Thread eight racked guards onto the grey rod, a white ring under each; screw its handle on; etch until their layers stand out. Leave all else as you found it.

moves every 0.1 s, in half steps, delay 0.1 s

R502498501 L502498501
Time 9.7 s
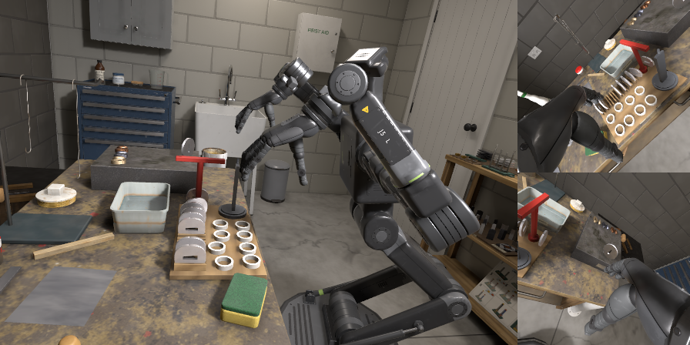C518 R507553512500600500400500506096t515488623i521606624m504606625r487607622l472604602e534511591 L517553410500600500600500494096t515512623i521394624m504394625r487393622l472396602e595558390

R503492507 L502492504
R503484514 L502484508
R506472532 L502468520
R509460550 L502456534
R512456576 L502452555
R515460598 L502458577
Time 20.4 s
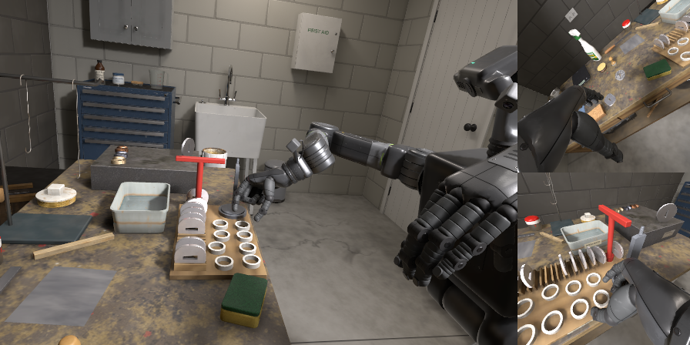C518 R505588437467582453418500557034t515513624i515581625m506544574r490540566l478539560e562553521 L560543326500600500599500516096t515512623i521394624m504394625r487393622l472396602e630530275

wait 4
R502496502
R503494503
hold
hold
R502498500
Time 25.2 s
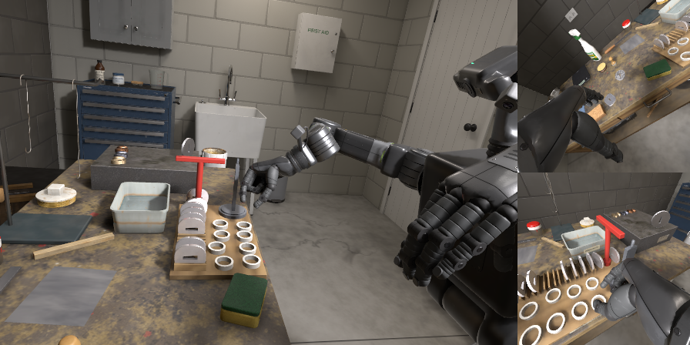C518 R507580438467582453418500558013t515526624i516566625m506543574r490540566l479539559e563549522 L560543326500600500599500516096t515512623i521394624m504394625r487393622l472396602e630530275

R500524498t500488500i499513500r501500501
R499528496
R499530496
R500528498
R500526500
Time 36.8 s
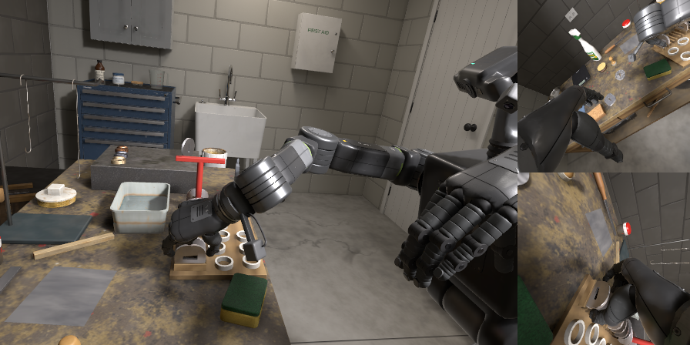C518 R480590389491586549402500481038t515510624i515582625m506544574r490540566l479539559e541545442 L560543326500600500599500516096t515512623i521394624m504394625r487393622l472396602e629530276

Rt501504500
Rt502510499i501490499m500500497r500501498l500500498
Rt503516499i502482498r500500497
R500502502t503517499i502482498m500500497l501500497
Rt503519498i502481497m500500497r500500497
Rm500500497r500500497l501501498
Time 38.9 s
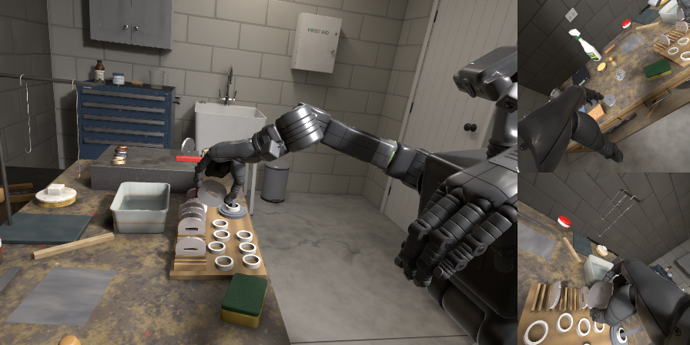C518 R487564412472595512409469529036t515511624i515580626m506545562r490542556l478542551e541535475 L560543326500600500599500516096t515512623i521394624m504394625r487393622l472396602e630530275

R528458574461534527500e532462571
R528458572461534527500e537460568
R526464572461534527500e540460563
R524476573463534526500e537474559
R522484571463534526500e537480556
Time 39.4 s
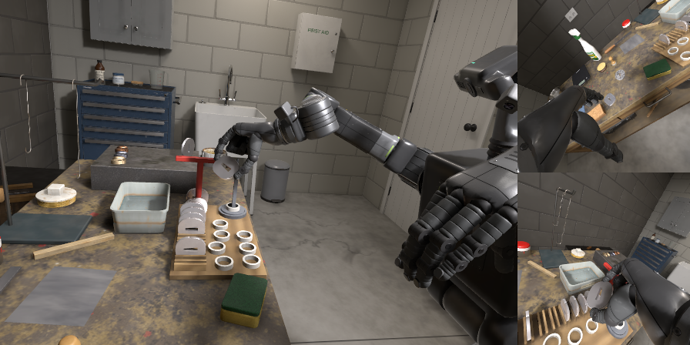C518 R492555429451587493430466563036t515511624i515580626m506545562r490542556l478542551e549526492 L560543326500600500599500516096t515512623i521394624m504394625r487393622l472396602e630530275

R522494573463534526500e531494550
R522504573461536529500e532498552
R520506573461534529500e531502547
R520510571461534529500e532498542
R519508568463534526500e530494536
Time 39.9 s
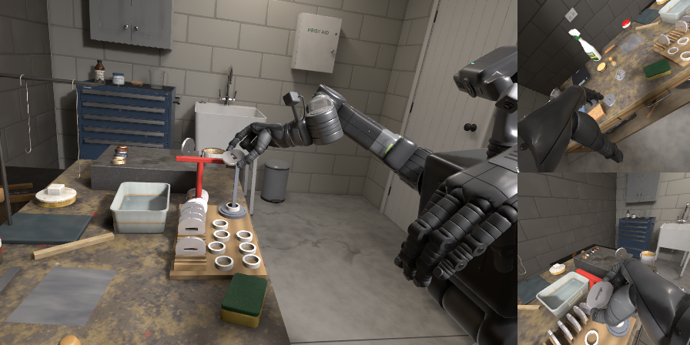C518 R495554444432571484456476586036t515511624i515580625m506545562r490542556l478542551e557524505 L560543326500600500599500516096t515512623i521394624m504394625r487393622l472396602e630530275

R517512558466532524500e524494527
R514514546470526521500e515508521
R510512528479520517500e504508509
R508510517486512511500t500519498r500501500e503502503
R503504505493506506500
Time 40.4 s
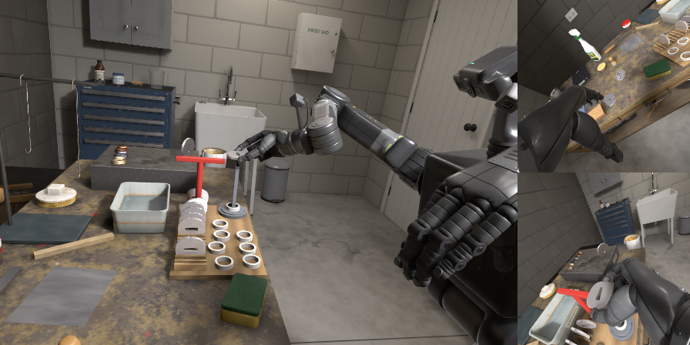C518 R497557457415552486481496598036t515511624i514580626m506545562r490542556l478542551e562525512 L560543326500600500599500516096t515512623i521394624m504394625r487393622l472396602e630530275

hold
hold
hold
R504500501498504502500
R504504501499508504500e493490487
R504510499499508504500e492486483
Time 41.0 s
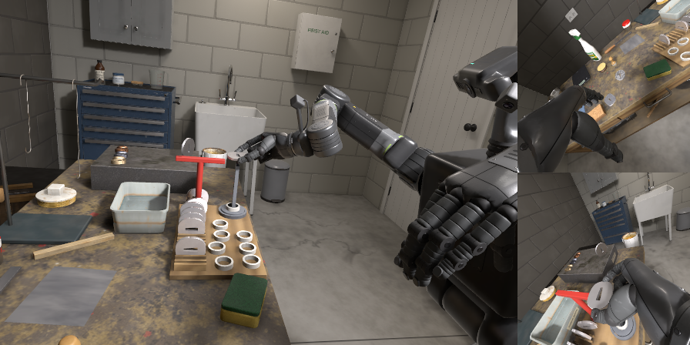C518 R497558458414550486483499599036t513511624i514580626m506545562r490543556l478542551e561524512 L560543326500600500599500516096t515512623i521394624m504394625r487393622l472396602e630530275

R504514499498506502500t503519498e495486485
R504516501e496496491
R502510502
R502504502
hold
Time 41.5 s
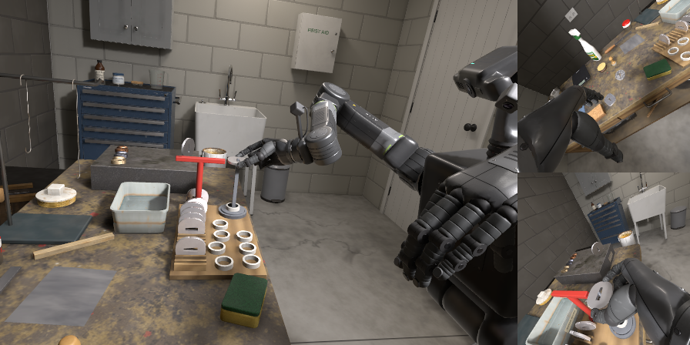C518 R498561458413548490488499599036t514511624i514580626m506545562r490543556l478542551e560522509 L560543326500600500599500516096t515512623i521394624m504394625r487393622l472396602e630530275

hold
hold
R502500500
R502502500
R500504502500498502500
R501506504
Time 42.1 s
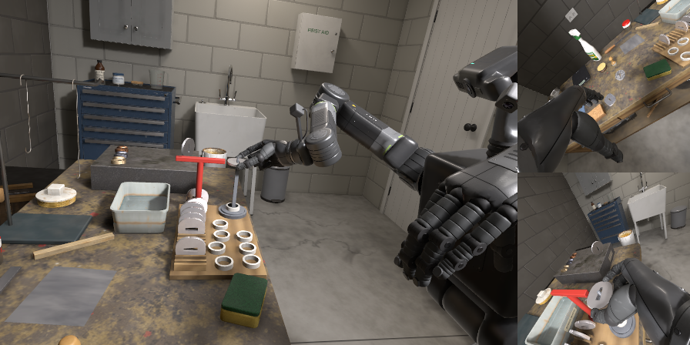C518 R498562457413548490488499599036t514511624i514580626m506545562r490543556l478542551e560523509 L560543326500600500599500516096t515512623i521394624m504394625r487393622l472396602e630530275

R502506502
hold
R504500499
R504502499
hold
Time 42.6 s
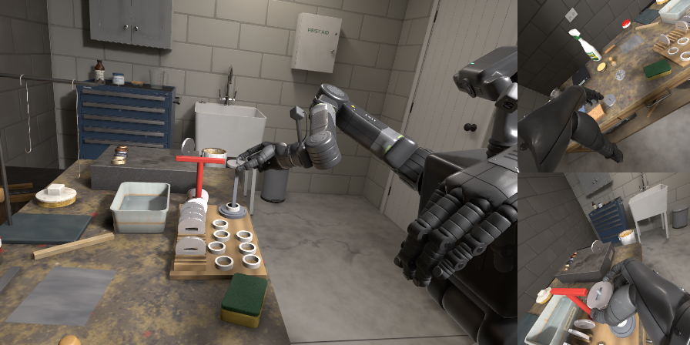C518 R498563457413547489487499599036t514511624i514580626m506545562r490543556l478542551e560523509 L560543326500600500599500516096t515512623i521394624m504394625r487393622l472396602e630530275

R502504502
hold
hold
hold
R502516502
R502538502
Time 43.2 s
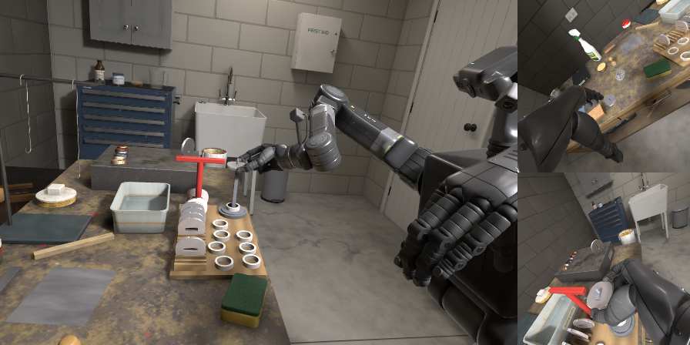C518 R498564457413548489487499599036t514511624i514580626m506545562r490543556l478542551e559524509 L560543326500600500599500516096t515512623i521394624m504394625r487393622l472396602e630530275

R502570502
R502590502
R502602502e467546481
R502594502e471544480
R502568500e478532484 Le500500500
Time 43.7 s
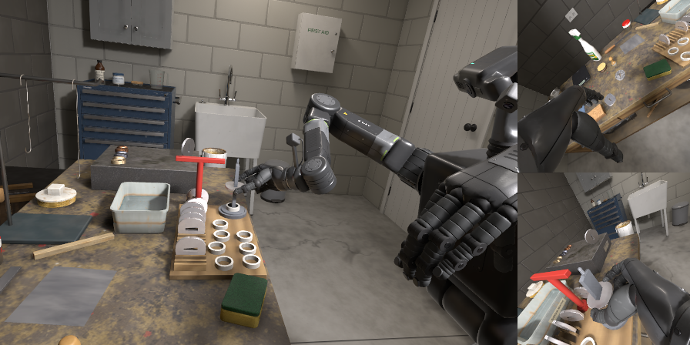C518 R498581457413548489487499599036t514511624i514580626m506545562r490543556l478542551e554532506 L560543326500600500599500516096t515512623i521394624m504394625r487393622l472396602e630530275

R502544502
R502514502
hold
hold
hold
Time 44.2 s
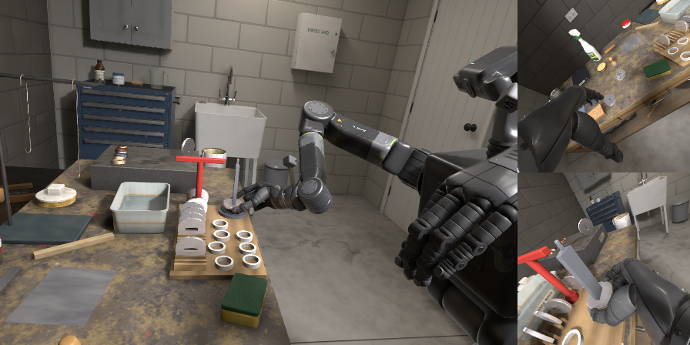C518 R498592458413547489487499599036t514511624i514580626m506545562r490543556l478542551e551537504 L560543326500600500599500516096t515512623i521394624m504394625r487393622l472396602e630530275

Rt501509499i501491499
Rt501500500i500499500
Rt500499500i500501500
Rt500499500i500502500
Rt500499500i500502500
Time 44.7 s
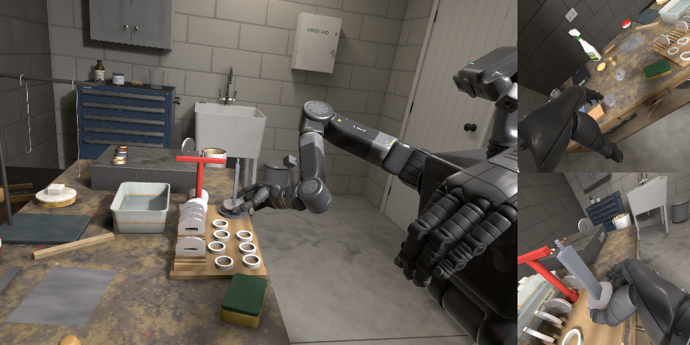C518 R498592457413547489487499599039t514509624i514582626m506545562r490543556l478542551e551537504 L560543326500600500599500516096t515512623i521394624m504394625r487393622l472396602e630530275

Rt500498500i500502500
Rt500493500i500507500m500499504r500500503l500498503
Rt501494500m500499506r500499504l500499503
Rt501497500i501505500m500500506r500497505l500499503
Rm500500506r500498505l501498505
Rm500500506r500500504
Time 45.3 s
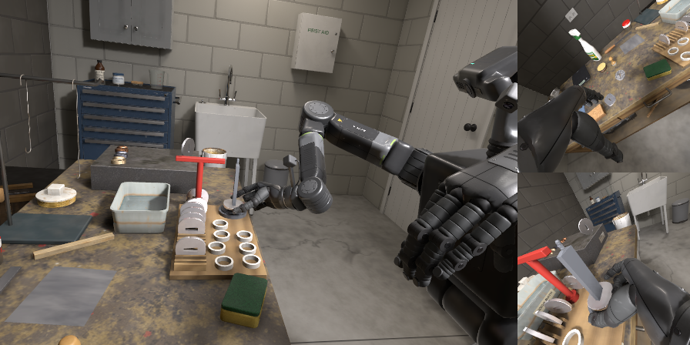C518 R498592457413547489487499599049t515503624i514590626m506544568r490541560l478541554e551537504 L560543326500600500599500516096t515512623i521394624m504394625r487393622l472396602e630530275

R506496501r500501503
R517494502r500500502l500500502
R533488503r500500502l500500502
R547482498501494496500
R551478489504484491500r500499501
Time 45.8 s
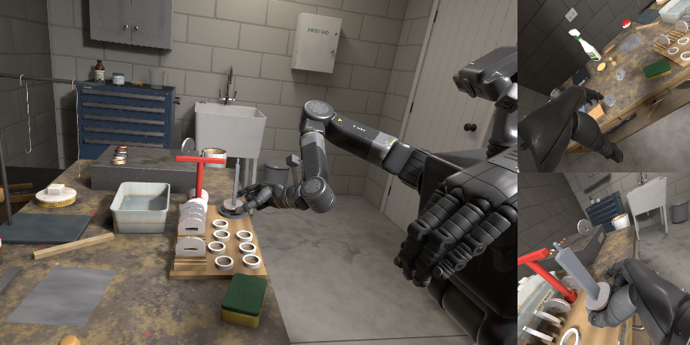C518 R499591458413548489487499599048t515504624i515590626m506544574r490541565l479539558e552536505 L560543326500600500599500516096t515512623i521394624m504394625r487393622l472396602e630530275

R542476477509472486500
R525478464512460481500
R510480451513454477500
R500482443513450475500e528462514
R492486434513450473500
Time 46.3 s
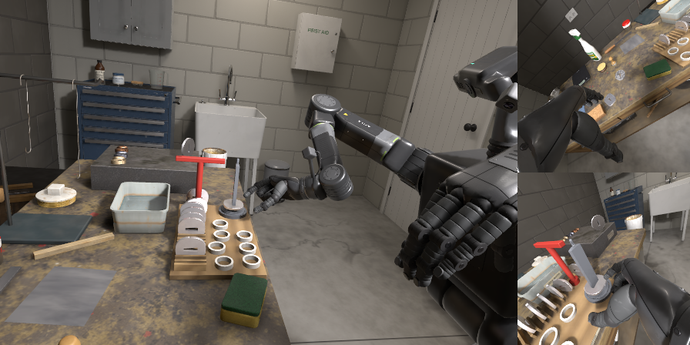C518 R509587450424559473463495593048t515504624i515590626m506544574r490540566l478539560e557531510 L560543326500600500599500516096t515512623i521394624m504394625r487393622l472396602e630530275

R486490427514450472500
R483496424515450474500
R482502424513450477500
R482512436510458479500
R488520454507470484500
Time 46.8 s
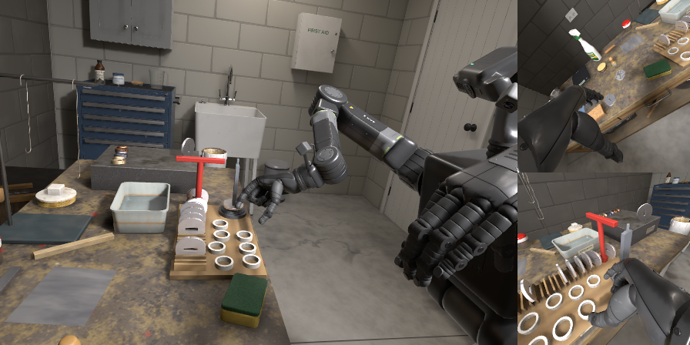C518 R507586432454577456428497569048t515504624i515590626m506544574r490540566l479539560e558524508 L560543326500600500599500516096t515512623i521394624m504394625r487393622l472396602e629530275

R494526473504482491500
R499526488e490504490
R500518500
hold
hold
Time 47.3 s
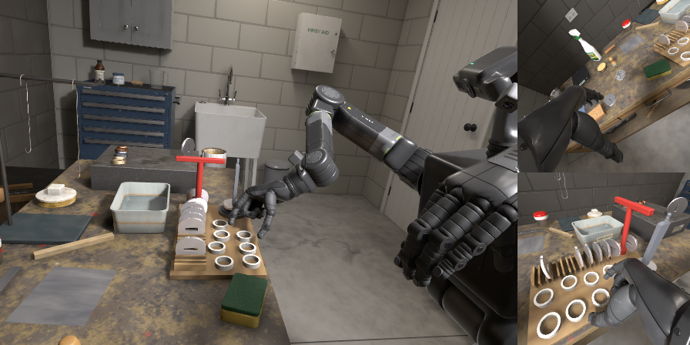C518 R506592425467582453418500558048t515504624i515590626m506544574r490540566l479539560e556525505 L560543326500600500599500516096t515512623i521394624m504394625r487393622l472396602e630530275

R502498502
hold
R502500502t500503500i500498500
R502506502t500509500i500492500
R502512502t500513500i500489500
R502518502t500512500i500489500
R502516502t500510500i500488500
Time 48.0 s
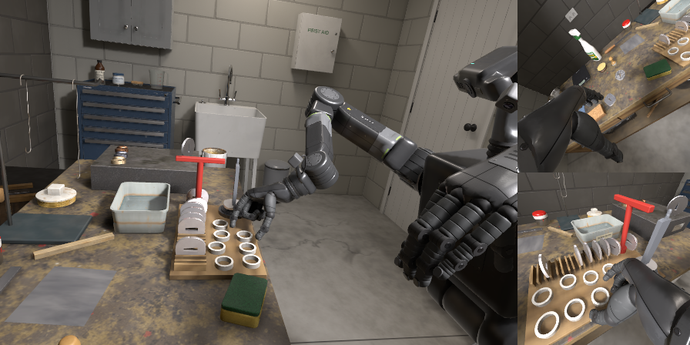C518 R506593425467582453418500558041t515509624i515585626m506544574r490540566l479539560e555526505 L560543326500600500599500516096t515512623i521394624m504394625r487393622l472396602e630530275

R502510502t500509500i500488500
Rt500508500i500494500
Rt500502500i500496500
Rt499499499i500497499
Rt499503499i500492498r500501499l500500499
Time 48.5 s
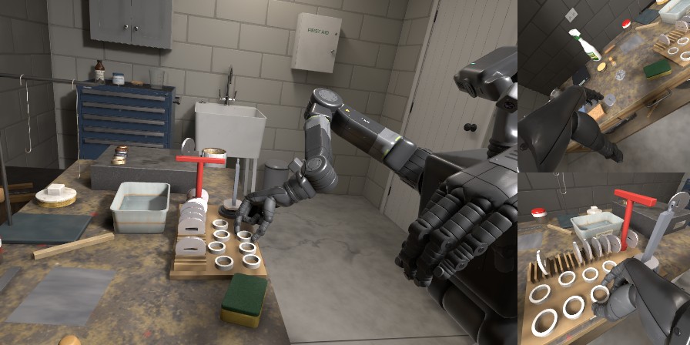C518 R506596425467582453418500558021t516521625i515571626m506544574r490540566l479539560e555527505 L560543326500600500599500516096t515512623i521394624m504394625r487393622l472396602e630530275

Rt500509498i501489497m500500497r500500497l501500497
Rt500512498i501488497
Ri501490498m500500497r500500497l501501497
Rt500508499i501494499m500500497r500500497l501501497
R500498502t499506499i501495499m500500497r500500497
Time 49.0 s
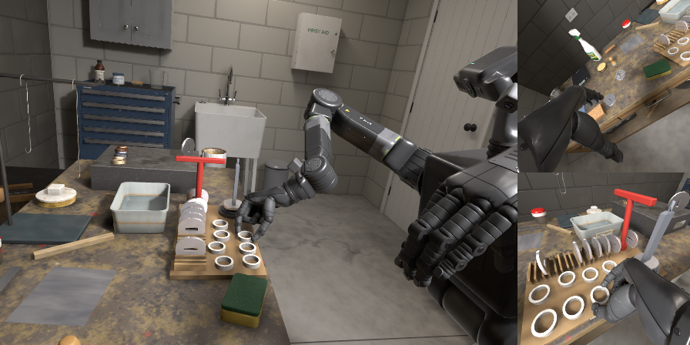C518 R506596425467582453418500558020t516520624i515567625m506544571r490540563l479539557e555527505 L560543326500600500599500516096t515512623i521394624m504394625r487393622l472396602e630530275

R500486502t499508499i501494499m500500497r500500497l500500498
R500468502t499509499i501493499m500500497r500500497l500500498
R498436511t500505499i500496499m500500497r499501498
R497412523l500501499
R495394544r499502500l500501500e560462548
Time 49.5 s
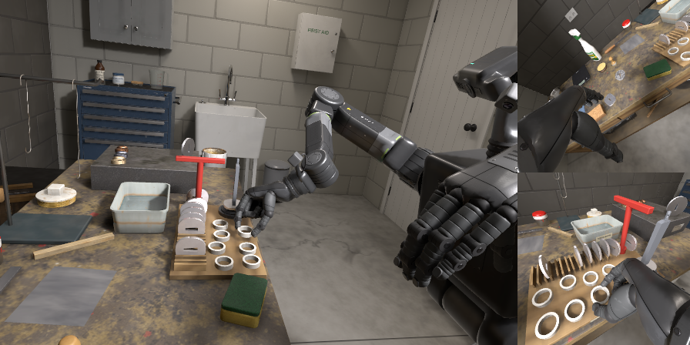C518 R506591426467582453418500558020t515521624i515568625m507544566r490540559l479540553e557525506 L560543326500600500599500516096t515512623i521394624m504394625r487393622l472396602e630530275

R491386561m500500501e572466558
R487384574r500501501l500500501
R487388581
R482404586e555524558
R476422589e544536552
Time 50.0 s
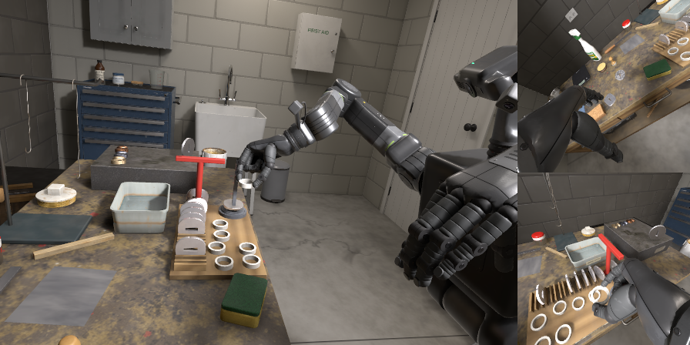C518 R503564440467582453418500558021t515520624i515569625m507544566r490542559l478541553e572519520 L560543326500600500599500516096t515512623i521394624m504394625r487393622l472396602e630530275

R473454584
R474480569
R483500545
R491506523
hold
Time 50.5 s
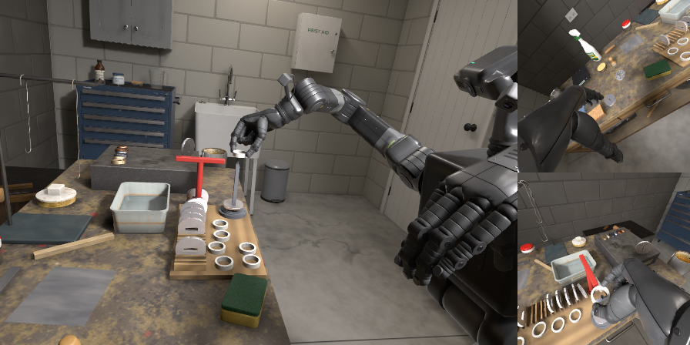C518 R497554458467582453418500558021t515521624i515569625m507544566r490542559l478541554e580527529 L560543326500600500599500516096t515512623i521394624m504394625r487393622l472396602e630530275

Rm500500501
hold
hold
hold
R502506500
R502512500
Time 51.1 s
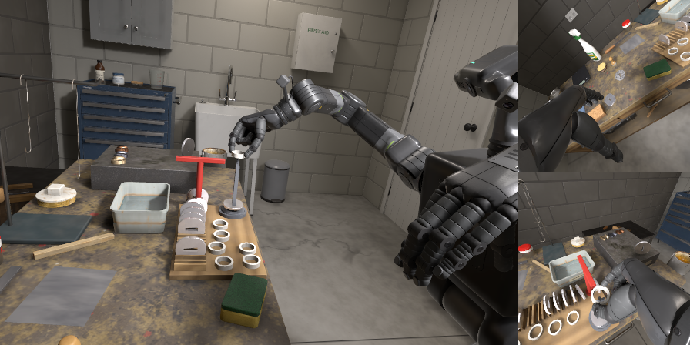C518 R496555458467582453418500558021t515521624i515569625m507544567r490542559l478541554e580527529 L560543326500600500599500516096t515512623i521394624m504394625r487393622l472396602e630530275

R500522500
R500526500
R500528500
R502526500
R502534500
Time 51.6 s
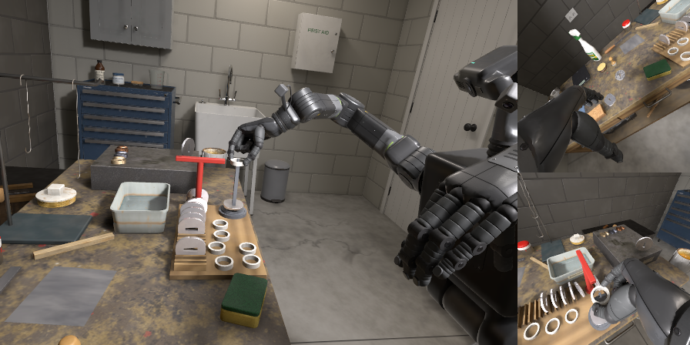C518 R496561458467582453418500558021t515521624i515569625m507544567r490542559l478541554e579529530 L560543326500600500599500516096t515512623i521394624m504394625r487393622l472396602e630530275

R502546500
R502568500e494518501
R502586500e495520503
R502594502
R502586502
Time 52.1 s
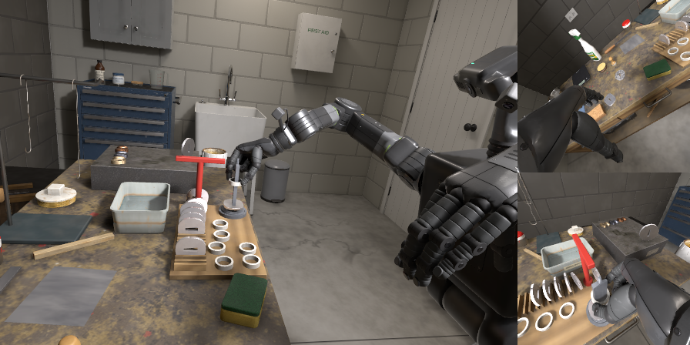C518 R496577458467582453418500558021t515521624i515569625m507544567r490542559l478541554e578533531 L560543326500600500599500516096t515512623i521394624m504394625r487393622l472396602e630530275

R502562502
R502538500
hold
R502504500
hold
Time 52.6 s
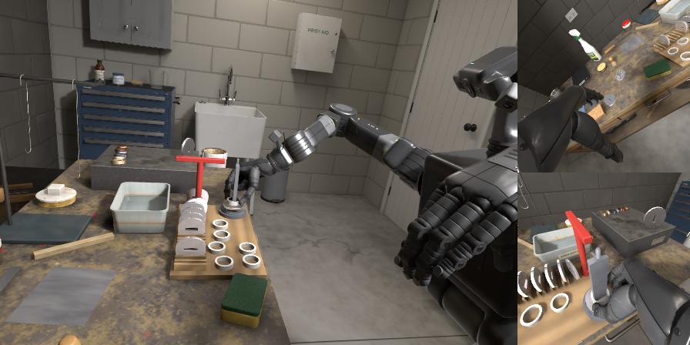C518 R496588458467582453418500558021t515521624i515569625m507544567r490542559l478541554e577538531 L560543326500600500599500516096t515512623i521394624m504394625r487393622l472396602e630530275

hold
R502498500500502500500t500502500i500498500
R502498500500504500500t501500500i500499500
R502498500500504500500t500499500i500501500
R502500500500506500500t500498500i500502500
R502500500500506500500t500498500i500502500
R502500500500506500500t500497500i500503500
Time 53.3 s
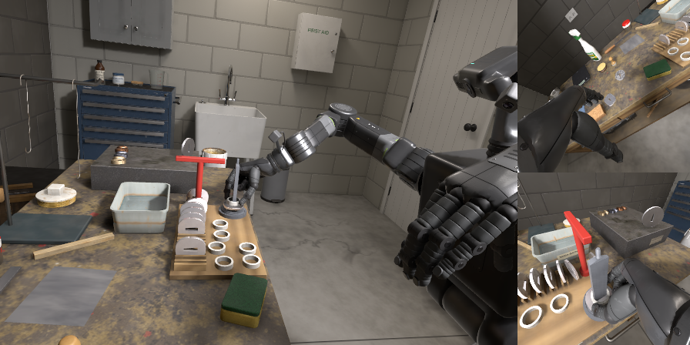C518 R496588458466582454420500560023t515519624i515570625m507544567r490542559l478541554e576537530 L560543326500600500599500516096t515512623i521394624m504394625r487393622l472396602e630530275

R502498502500506500500t500492500i500510500m500500503r500500502l500500502
R503498503500506500500t500487500i500515500m500499505l500499504
R510494510t500483500i500519500m500500505
R520488518i500514500m500500504r500500502l501499503
R538478526506498499500t500494500l501499502
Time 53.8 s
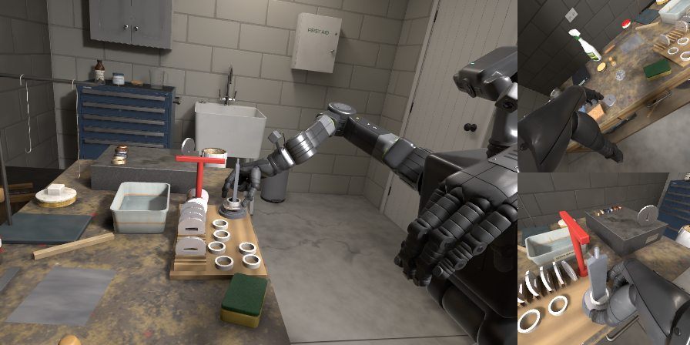C518 R497588459464582456423500564044t515506624i515586626m507543572r490542561l478540557e575537530 L560543326500600500599500516096t515512623i521394624m504394625r487393622l472396602e630530275

R552470523512492497500t500498500r500500502
R561466499523484493500r500500502l500500501
R561466468533478491500l500500501
R553468433543472489500m500500501
R538470412548468486500r500499501
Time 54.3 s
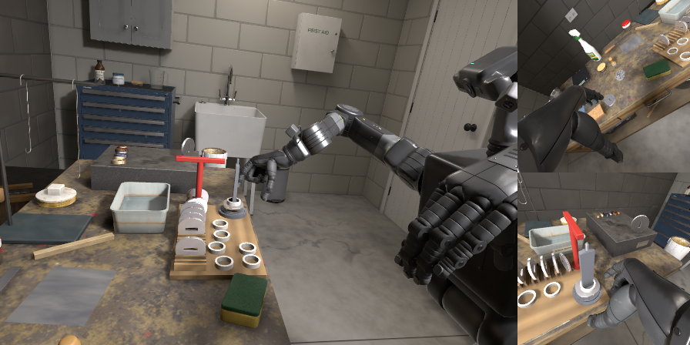C518 R507583462468587462419496558054t515499624i515594625m507544574r490542564l479539559e581537534 L560543327500600500599500516096t515512623i521394624m504394625r487393622l472396602e630530275

R508472396550464485500e414402396
R478472390550464485500r500499501e411406372
R452474382550466485500e413418351
R439476378548466486500e420440339
R428480374548466486500r500500501e429460333
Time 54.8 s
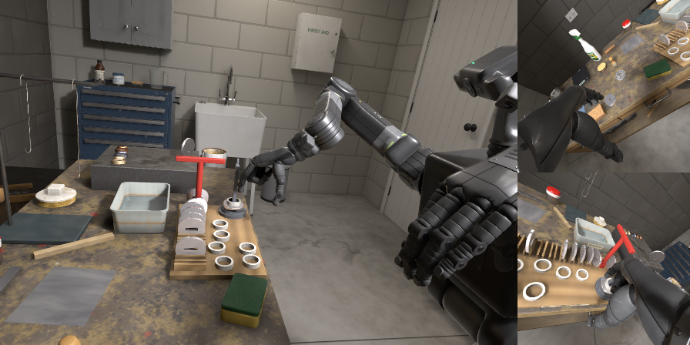C518 R510576438486599497405487527054t515499624i515594625m507544575r490540565l478539560e563516508 L560543326500600500599500516096t515512623i521394624m504394625r487393622l472396602e630530275

R425484379546466488500e442480335
R419496382546466488500e449502333
R415506390543468489500
R414520398539472492500
R422528413533476493500
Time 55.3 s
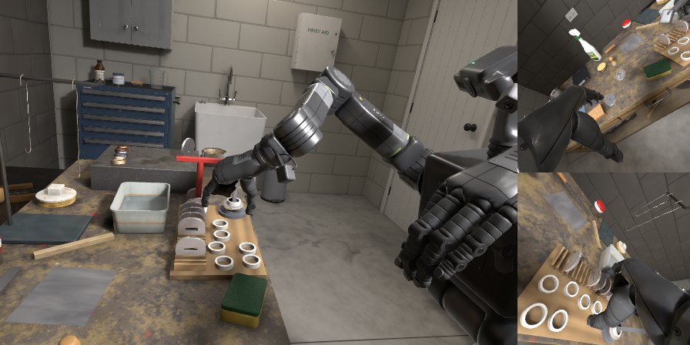C518 R492574410493594533400494495054t515499624i515594625m507544575r490540566l478539560e550513467 L560543326500600500599500516096t515512623i521394624m504394625r487393622l472396602e630530275

R442538439524482497500
R464542465516488499500
R481538488e484544475
R494528499e487536499
hold
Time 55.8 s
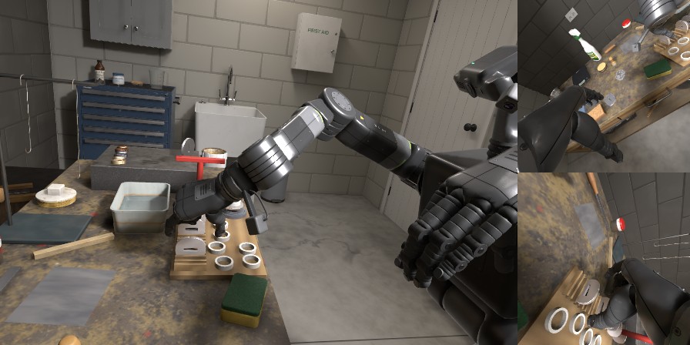C518 R480582395491586550402501482054t515499624i515594625m507544575r490540566l478539560e546525445 L560543326500600500599500516096t515512623i521394624m504394625r487393622l472396602e630529276

R501504504
hold
hold
hold
hold
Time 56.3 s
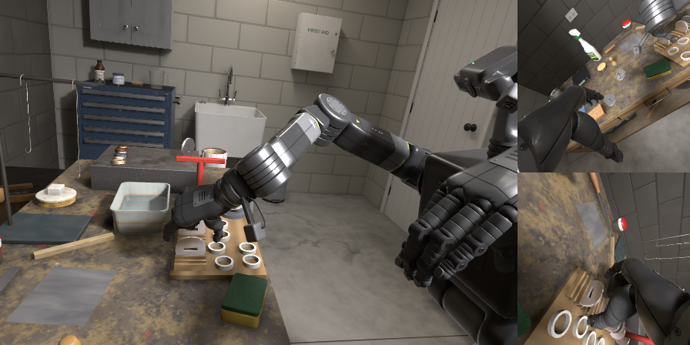C518 R479585395491586550402500481054t515499624i515594625m507544575r490540566l478539560e545527445 L560543326500600500599500516096t515512623i521394624m504394625r487393622l472396602e630529275

hold
R501498506
hold
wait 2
R500510502t500504500i500498500
R498522502t500509500i500492500
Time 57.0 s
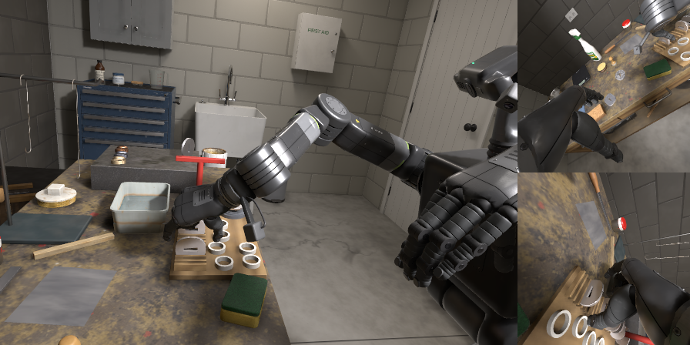C518 R479585396491586550402500481054t515499624i515594625m507544575r490540566l478539560e545527446 L560543326500600500599500516096t515512623i521394624m504394625r487393622l472396602e630529276

R498532502t500513500i500488500
R498530502498500498500t500513500i500489500
R500518502t500512500i500489500
Rt500501500i500498500
Rt501508500i501492500m500500498r500500498l500500499
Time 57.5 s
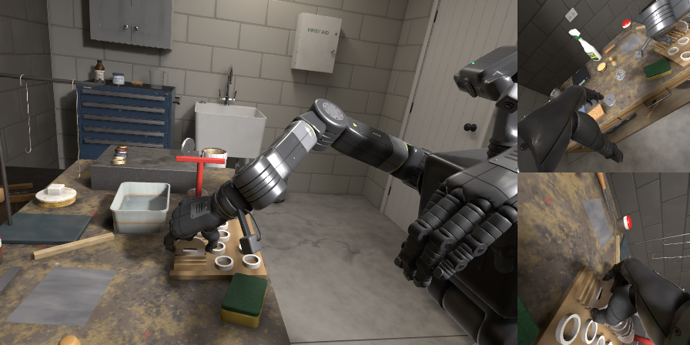C518 R479591396491587549402501481037t514511624i514582626m507544575r490540566l478539560e544530445 L560543326500600500599500516096t515512623i521394624m504394625r487393622l472396602e630529276

Rt502515499i502485499m500500497r500500497l501500497
R500500502t502518498i502483498m500500497
Rt502519498i502482498m500500497r500500497l501501497
Ri502482497m500500497r500500497l501501497
Rm500500497
Rm500500497r500500497l500500498
hold
R502494502t503519498i501483498m500500497r500501497l500500498
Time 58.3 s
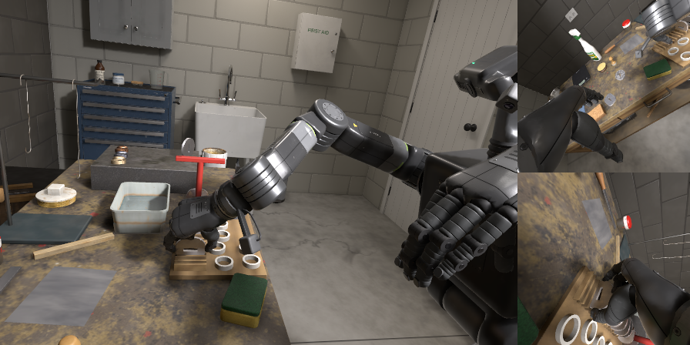C518 R478591396491587549402501482036t514511625i515580625m507544568r490540560l479540554e544530445 L560543326500600500599500516096t515512623i521394624m504394625r487393622l472396602e630529275

R503484503
R503462505498500502500m500500497r500501498l500501498
R504440509497504505500
R509424521490510508500m500501498r499501498
R515424533481516514500
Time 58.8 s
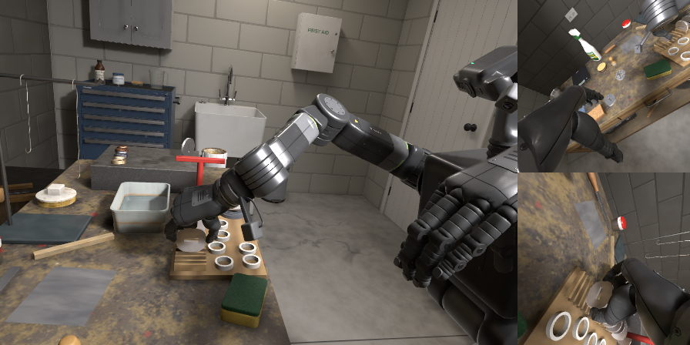C518 R479584397490587548401499483036t516511625i514581625m507544564r490541557l478541552e544527447 L560543326500600500599500516096t515512623i521394624m504394625r487393622l472396602e630529275

R519432551472524520500
R523444560466530524500
R525452566463534526500t499519498i502483498r500501500l500501499
R527454566461534529500
R527456566461534529500
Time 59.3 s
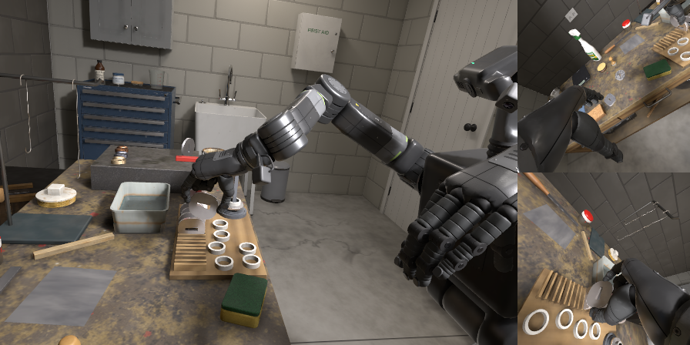C518 R483570408482595527402479508036t516512625i515581625m507545563r490542556l478541551e547517464 L560543326500600500599500516096t515512623i521394624m504394625r487393622l472396602e630529276

R527454566461534527500
R527454568461534527500
R527456568463534526500
R528458565463534526500
R528460563463534526500t502519497
